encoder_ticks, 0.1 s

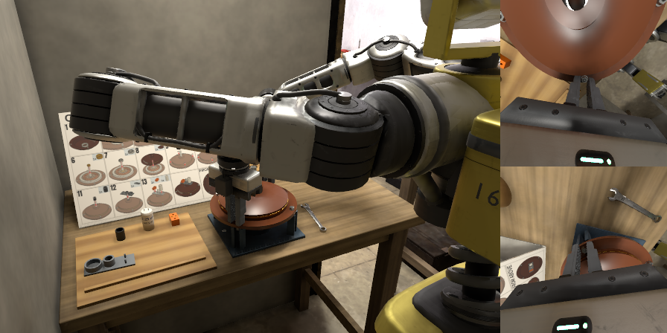R joints 96 -6 -123 58 -65 66 124, 507 36 90, 0 0 -100, -93 -38 0, 13. L joints 98 49 -118 117 -95 68 0, 378 195 89, 0 0 -100, -92 -38 0, 13. Torso joints 433. Base. Camera -253 493 542, 80 -42 -42, -47 -88 -1
3146,1982,647,2707,1308,2795,3460,13,3161,2606,710,3378,963,2825,2048,13,433,0,0,2048

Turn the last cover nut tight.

3128,1987,682,2694,1275,2818,3125,13,3156,2608,719,3386,959,2832,2391,13,431,0,0,2048
